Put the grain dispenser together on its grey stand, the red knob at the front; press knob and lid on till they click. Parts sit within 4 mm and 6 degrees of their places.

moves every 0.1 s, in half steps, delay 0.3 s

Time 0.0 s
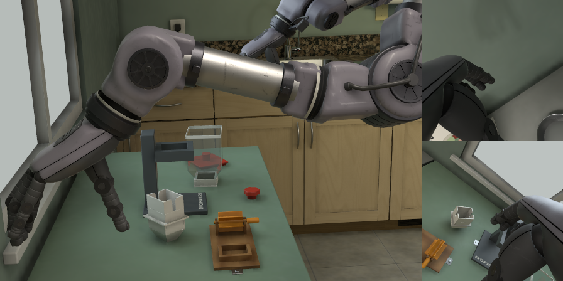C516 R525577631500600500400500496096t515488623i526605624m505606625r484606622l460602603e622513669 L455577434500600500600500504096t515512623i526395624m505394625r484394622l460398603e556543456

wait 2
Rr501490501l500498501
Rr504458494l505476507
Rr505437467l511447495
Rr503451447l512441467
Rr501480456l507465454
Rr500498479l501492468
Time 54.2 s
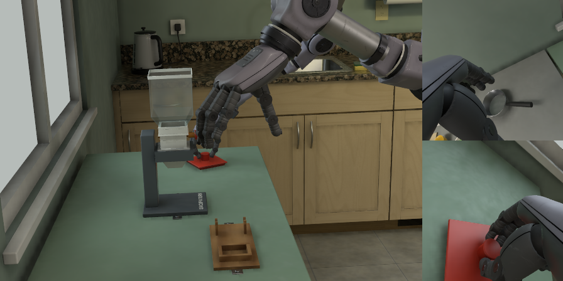C516 R491656757500600500400500504030t515527623i523572625m505571625r489540565l473538559e577560732 L509567495500600500596500528096t515512623i526395624m505394625r484394622l460398603e598553534

Rt500511500i499490500m500491500
Rt500512500i499489500m500489500
Rt500500499i500498500m500494500
Rt501509497i500494498m500497498
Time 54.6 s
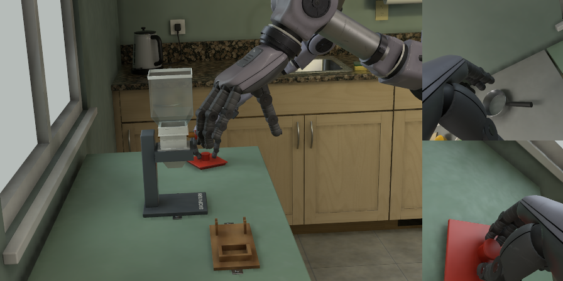C516 R491656757500600500400500504032t515524625i523570626m505571625r489540566l473537560e577561732 L509567495500600500596500528096t515512623i526395624m505394625r484394622l460398603e598553534

Rt503525491i499488496m500491495r500500498l500500498
Rt505539483i498481493m500485492r500500497
Rt505541481i498479492m500483492r500500497l500500497
Ri498478491m500482491r500500497
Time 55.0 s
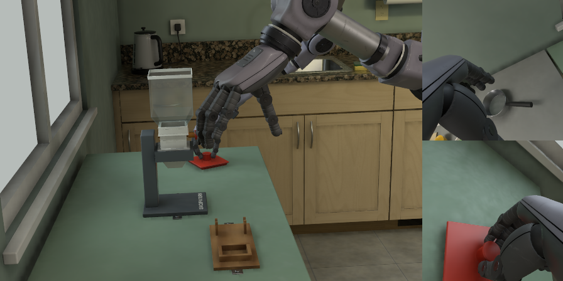C516 R492656757500600500400500504022t515527625i522565626m505564625r489540566l473537560e577561732 L509567495500600500596500528096t515512623i526395624m505394625r484394622l460398603e598553534

Rr500500497l500500498
Rt507539481r500500497l500500498
Rr500500497l500500498
R500496500
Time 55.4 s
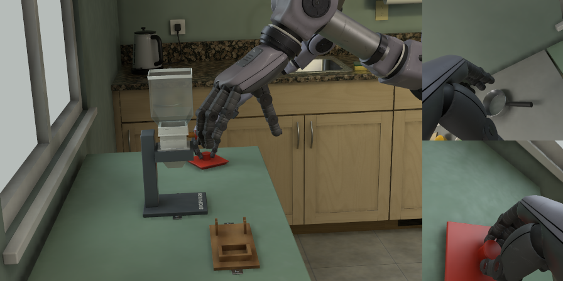C516 R491656757500600500400500504020t513530624i522565626m505564625r489540562l473537556e577561732 L509567495500600500596500528096t515512623i526395624m505394625r484394622l460398603e598553534

R498472499r500501498l500501498
R497444498500498500500
R494420488498496499500
R489412474497492498500r500501498l500501498
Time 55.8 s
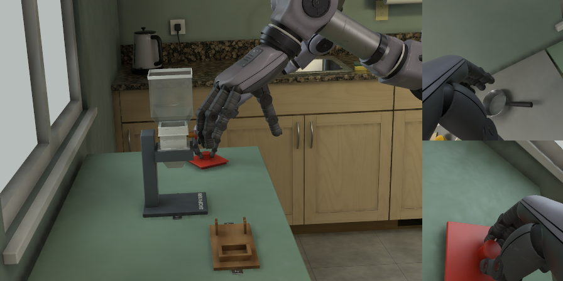C516 R491656757500600500400500504020t514530624i522565626m505564625r489540559l473537554e577560732 L509567495500600500596500528096t515512623i526395624m505394625r484394622l460398603e598553534

R481410458494488495500
R474412445492484494500
R471414438491482496500
R470412437491480496500r500501500l500501500
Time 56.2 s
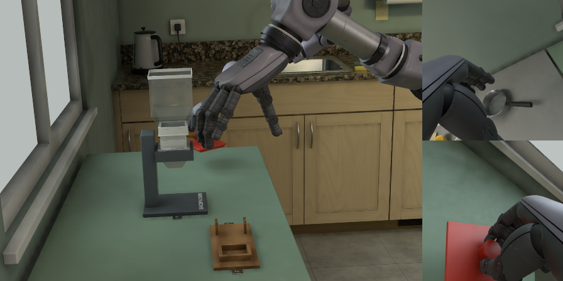C516 R490638753501600499400501500020t514530624i522565626m505564625r488542556l473539552e586556741 L509567495500600500596500528096t515512623i526395624m505394625r484394622l460398603e598553534

R468412443492480494500
R464410445492480494500
R464408445494480495500
R464408445494478498500
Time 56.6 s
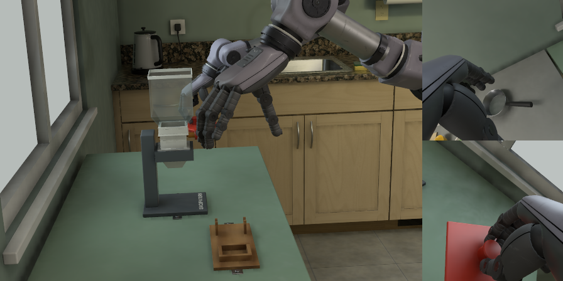C516 R484620740505600494401504487020t514530624i522565626m505564625r488542556l472540551e585549749 L509567495500600500596500528096t515512623i526395624m505394625r484394622l460398603e598553534

R464410448494478498500
R464410448496478499500
R465410446496476499500
R468412443496476499500
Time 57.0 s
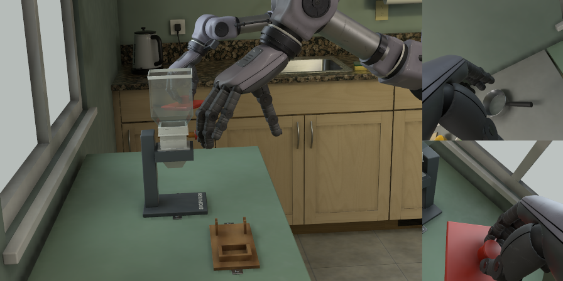C516 R477600728509599492404506472020t514530624i522565626m505564625r488543556l472540551e577544752 L509567495500600500596500528096t515512623i526395624m505394625r484394622l460398603e598553534

R467410438497474500500
R472416434499472502500
R474418431498470503500
R478424429499470504500
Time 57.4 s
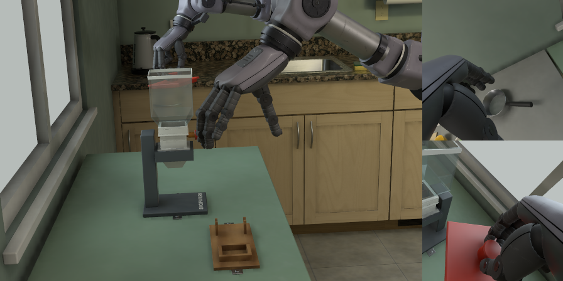C516 R469581716511599491411505455020t514530624i522565626m505564625r488543556l472540551e566543749 L509567495500600500596500528096t515512623i526395624m505394625r484394622l460398603e598553534

R486432419501470506500t508539481i498477491
R492440407502466507500
R507464400504464508500
R520484397504466508500
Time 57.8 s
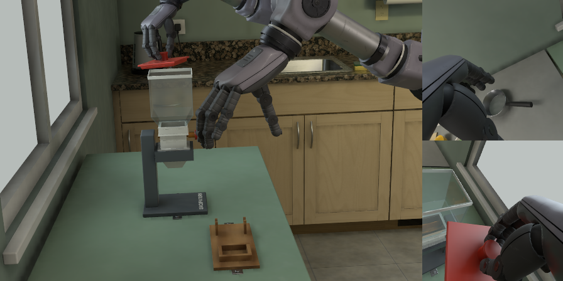C516 R465564701509599493423503437020t514530624i522565626m505564625r488543556l472540551e553545738 L509567495500600500596500528096t515512623i526395624m505394625r484394622l460398603e598553534

R529500399504468508500
R529508404506472509500
R524510428505478506500
R518506449502484504500
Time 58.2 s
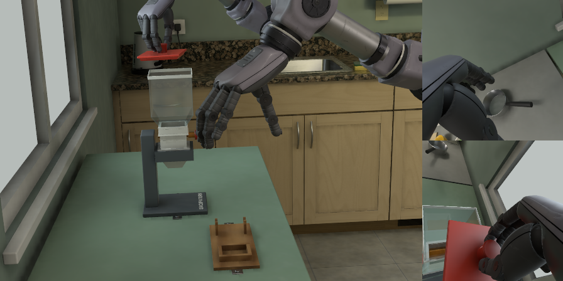C516 R467557679505600497441501419020t515530624i522565626m505563625r488543556l472540551e544551719 L509567495500600500596500528096t515512623i526395624m505394625r484394622l460398603e598553534

R509502474
R503502492500498500500
hold
hold
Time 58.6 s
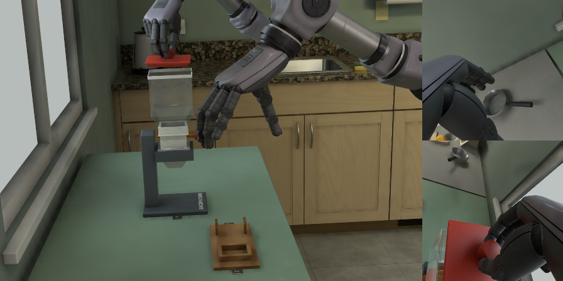C516 R472559665500600500454500411020t516530624i522565626m505563625r488543556l472540551e545557701 L509567495500600500596500528096t515512623i526395624m505394625r484394622l460398603e598553534

R500510500501498498500
R500520500502498497500
R500524500502498497500
R499520502
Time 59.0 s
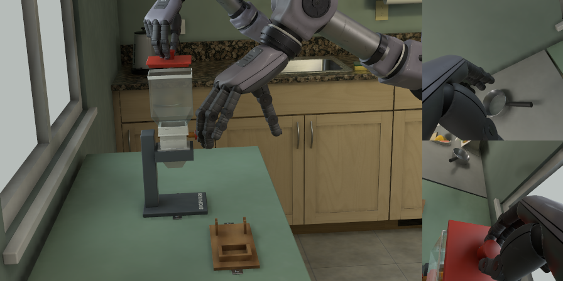C516 R472559665500600501454501411020t516530624i522565626m505563625r488543556l472540551e545557699 L509567495500600500596500528096t515512623i526395624m505394625r484394622l460398603e598553534

R499518502
R500516500
R500510500t505539481m500483492
hold
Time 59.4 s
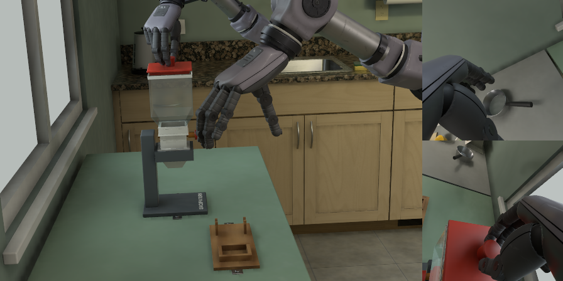C516 R472564665502600502455502411020t516530624i522565626m505563625r488543556l472540551e546558698 L509567495500600500596500528096t515512623i526395624m505394625r484394622l460398603e598553534

hold
hold
hold
R500506500
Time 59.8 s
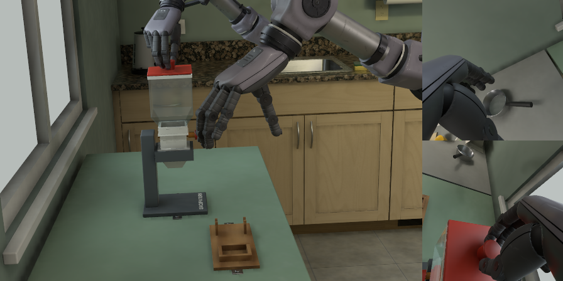C516 R472566665502600502455502411020t515530624i522565626m505563625r488543556l472540551e547558698 L509567495500600500596500528096t515512623i526395624m505394625r484394622l460398603e598553534

R500512500
R500516500
R503518500
R503520500
R503520500
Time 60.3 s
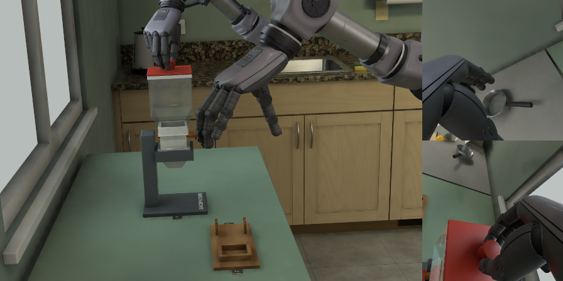C516 R471566665501600502455502411019t515530624i522564625m505563624r488543556l472540551e547559699 L509567495500600500596500528096t515512623i526395624m505394625r484394622l460398603e598553534

R503520500t505540481i498479492m500483492
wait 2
R503514500
R503510500
R503506500
R501502498t504531488i499484495m500487495
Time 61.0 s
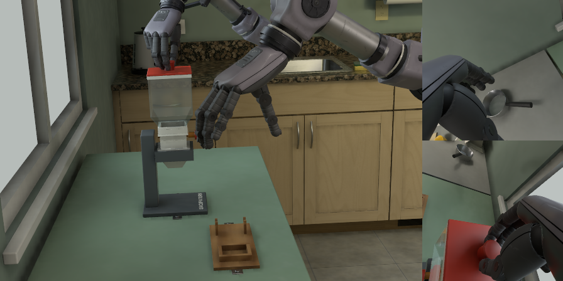C516 R471567665501600502455502411019t515529624i522564625m505562624r488543556l472540551e547559699 L509567495500600500596500528096t515512623i526395624m505394625r484394622l460398603e598553534

Rt501511497i500494498m500495498
R500504500t500499500i500500499m500500499
Ri500501500
Rm500501500
Rt500500499i500501500m500501500
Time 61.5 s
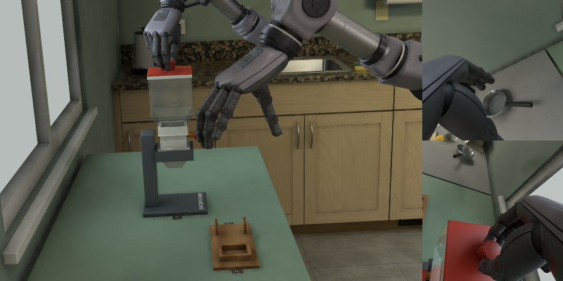C516 R472566665502600502455502411021t515528624i522564625m505563625r488543556l472540551e547559698 L509567495500600500596500528096t515512623i526395624m505394625r484394622l460398603e598553534

Rt500498500i500503500m500503501
Rt500497500i500504500m500504500
R500496500t500497500m500504500
R500482500t500495500i500505500m500506500r500498505l500499504
R498464499t500493500i501507500m500509501r500497506l501498505
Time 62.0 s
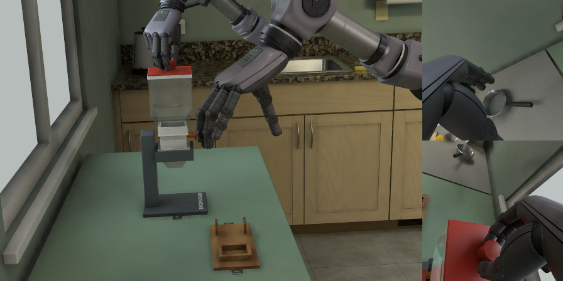C516 R472567665502600502455503411026t515526624i522567625m505565624r488543556l472540551e547559699 L509567495500600500596500528096t515512623i526395624m505394625r484394622l460398603e598553534

R493446500t500494500i501507500m500508501r500498507l501498506
R485436504i500504500m500504501r500500505l500499504
R474438505m500501500r500500504l500500503
R465450506
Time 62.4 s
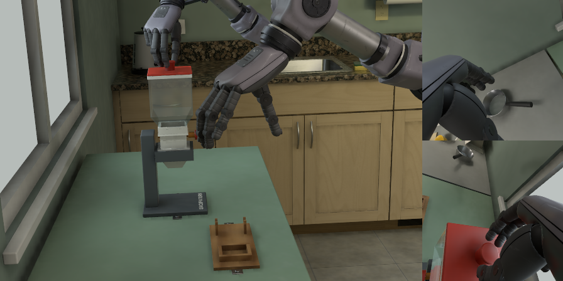C516 R472563665502600502455502411039t515520624i523574625m505573625r489541560l473539554e546558698 L509567495500600500596500528096t515512623i526395624m505394625r484394622l460398603e598553534

R466460505
R475472504
R486484502
hold
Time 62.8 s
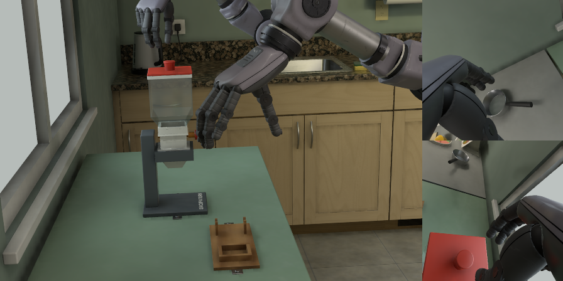C516 R466551666502600502455502411046t514517624i523577625m505577625r489540566l473538559e537550698 L509567495500600500596500528096t515512623i526395624m505394625r484394622l460398603e598553534

hold
hold
hold
hold
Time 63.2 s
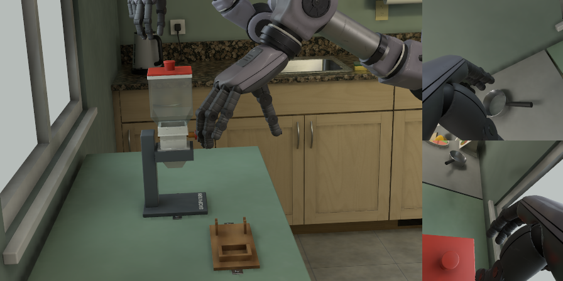C516 R463547667502600502455503411046t514516624i523577625m505577625r489540566l473538559e533547697 L509567495500600500596500528096t515512623i526395624m505394625r484394622l460398603e598553534

hold
hold
hold
hold
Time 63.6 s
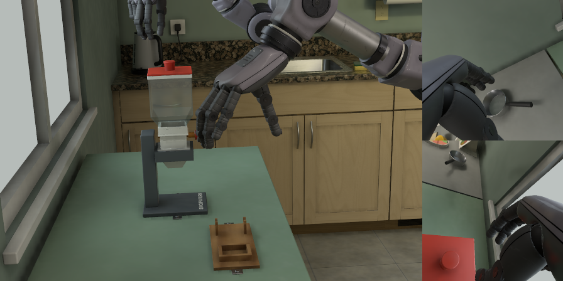C516 R463547667502600502455503411046t514516624i523577625m505577625r489540566l473538559e533547697 L509567495500600500596500528096t515512623i526395624m505394625r484394622l460398603e598553534

hold
hold
hold
hold
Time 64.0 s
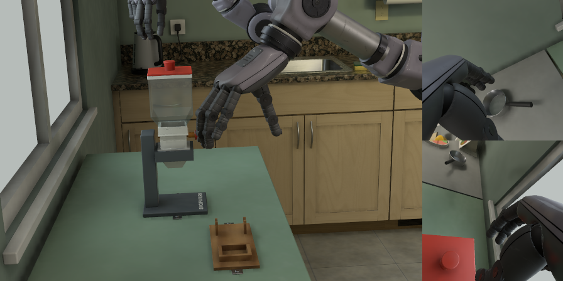C516 R463547667502600502455503411046t514516624i523577625m505577625r489540566l473538559e533547697 L509567495500600500596500528096t515512623i526395624m505394625r484394622l460398603e598553534

done
